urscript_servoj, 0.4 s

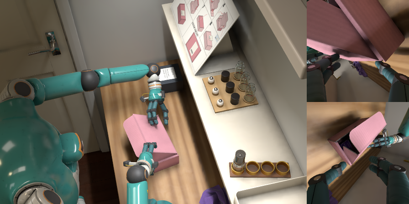R joints 46 55 -43 128 54 -56 7, 437 -57 179, 43 61 -67, 22 64 73, 54, tips 0 -36 146, 12 34 147, -12 35 147. L joints 62 31 -33 33 110 -93 -137, 543 142 92, -20 -84 -50, 64 27 -72, 84, tips 0 51 146, 12 -51 146, -12 -50 147. Torso joints 481. Base. Camera 218 -876 1595, 18 59 -79, 93 -36 -6
servoj([0.8000, 0.9580, -0.7428, 2.2262, 0.9432, -0.9828, 0.1239]) # right
rq_move(147) # right
set_thumb([0.000, -0.036, 0.146]) # right
set_index([0.012, 0.034, 0.147]) # right
set_middle([-0.012, 0.035, 0.147]) # right
servoj([1.0901, 0.5472, -0.5699, 0.5680, 1.9280, -1.6221, -2.3975]) # left
rq_move(84) # left
set_thumb([0.000, 0.051, 0.146]) # left
set_index([0.012, -0.051, 0.146]) # left
set_middle([-0.012, -0.050, 0.147]) # left
set_torso([0.481])
set_base([0.000, 0.000, 0.0000])

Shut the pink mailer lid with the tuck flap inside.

servoj([0.8480, 0.6944, -0.7901, 2.4179, 0.5696, -1.3420, 0.5631]) # right
rq_move(151) # right
set_index([0.012, 0.033, 0.147]) # right
set_middle([-0.012, 0.034, 0.147]) # right
servoj([1.0885, 0.5495, -0.5701, 0.5725, 1.9259, -1.6197, -2.3986]) # left
rq_move(88) # left
set_thumb([0.000, 0.052, 0.145]) # left
set_index([0.012, -0.047, 0.146]) # left
set_middle([-0.012, -0.051, 0.146]) # left
set_base([0.000, 0.000, 0.0002])
